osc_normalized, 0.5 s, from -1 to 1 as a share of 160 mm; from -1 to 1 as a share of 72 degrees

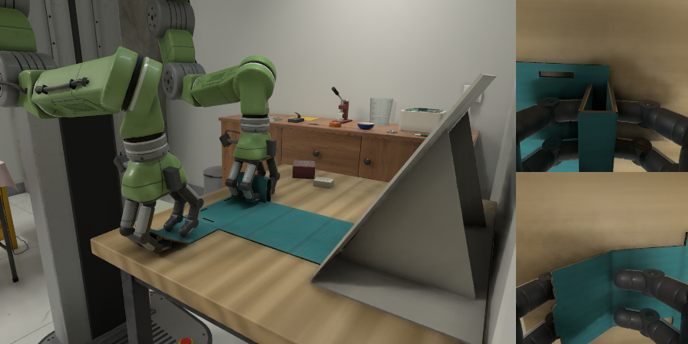R 448 -102 2, -2 17 -99, -10 98 17, 18, tips 18 -17 131, 18 17 131, -18 17 131, -18 -18 131. L 422 135 1, 1 -1 -100, -12 99 -2, 14, tips 18 12 127, 18 -18 126, -18 -18 127, -18 11 129. Base. Camera 891 -385 262, -64 72 -27, 75 66 1

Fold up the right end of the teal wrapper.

[-0.009, 0.085, 0.041, -0.187, -0.019, 0.000, 0.71, 0.000, 0.000, 0.000, 0.000, 0.000, 0.000, 0.000, 0.000, 0.000, 0.000, 0.000, 0.000, 0.000, 0.000, 0.000, 0.000, 0.000, 0.000, 1.00, 0.000, 0.000, 0.000, 0.000, 0.000, 0.000, 0.000, 0.000, 0.000, 0.000, 0.000, 0.000, 0.000, 0.000, 0.000]
